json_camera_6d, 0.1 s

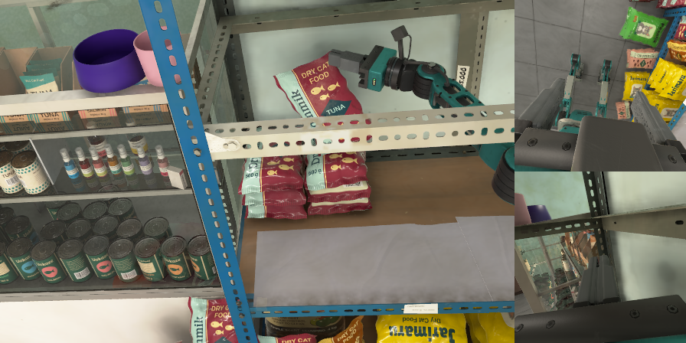R 171 -249 1303, -88 -30 37, 47 -64 60, 2. L 109 375 728, 14 73 67, 7 -68 73, 94. Camera 1105, -14 -73 -67
{"right": {"position": [0.171, -0.249, 1.303], "rotation": [-0.056, -0.706, -0.706, 0.471, -0.642, 0.605], "gripper": 0.002}, "left": {"position": [0.109, 0.375, 0.728], "rotation": [-0.988, 0.056, 0.143, 0.067, -0.680, 0.730], "gripper": 0.094}}

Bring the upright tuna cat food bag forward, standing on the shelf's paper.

{"right": {"position": [0.167, -0.259, 1.281], "rotation": [0.006, -0.686, -0.728, 0.452, -0.647, 0.614], "gripper": 0.000}, "left": {"position": [0.109, 0.375, 0.727], "rotation": [-0.988, 0.055, 0.142, 0.067, -0.681, 0.729], "gripper": 0.094}}
